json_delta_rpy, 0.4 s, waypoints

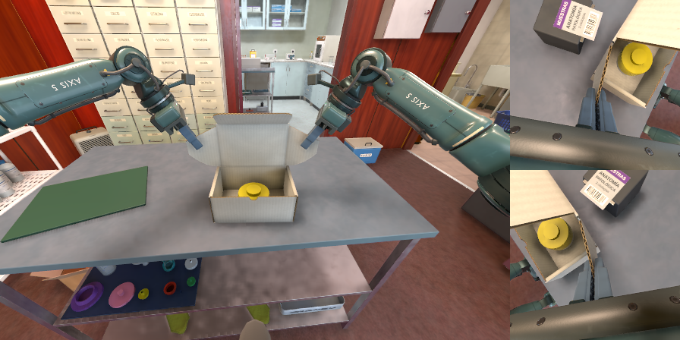R 577 -140 181, 17 44 -88, 93 -36 0, 2. L 571 157 182, 17 -43 -88, -93 -36 0, 3. Base. Head 0 34. Camera 118 0 406, 83 0 -56, 0 -100 0

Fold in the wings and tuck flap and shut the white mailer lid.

{"right": {"position": {"x": -21.0, "y": 16.6, "z": 0.0}, "rotation": {"roll": -0.1, "pitch": 0.6, "yaw": -29.5}, "grip": 0.05}, "left": {"position": {"x": -23.1, "y": -17.6, "z": 0.0}, "rotation": {"roll": 0.1, "pitch": 0.4, "yaw": 30.2}, "grip": 0.05}}
